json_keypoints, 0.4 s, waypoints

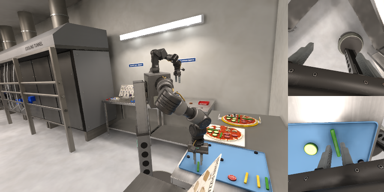R 171 -550 39, 0 0 -100, -89 46 0, 23. L 379 415 411, 0 0 -100, 0 -100 0, 110. Base. Camera -178 -1303 624, 8 98 -20, 99 -10 -8
{"right": {"points": [170.7, -549.9, 159.4, 189.5, -560.3, 39.4, 151.5, -540.6, 39.4]}, "left": {"points": [378.6, 414.5, 531.0, 378.6, 349.5, 411.1, 378.6, 479.5, 411.0]}, "base": [0.0, 0.0, 0.000]}

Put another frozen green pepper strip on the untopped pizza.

{"right": {"points": [171.9, -550.4, 137.4, 191.2, -560.5, 17.4, 152.9, -541.4, 17.3]}, "left": {"points": [378.4, 414.5, 531.1, 378.4, 349.5, 411.1, 378.4, 479.5, 411.1]}}
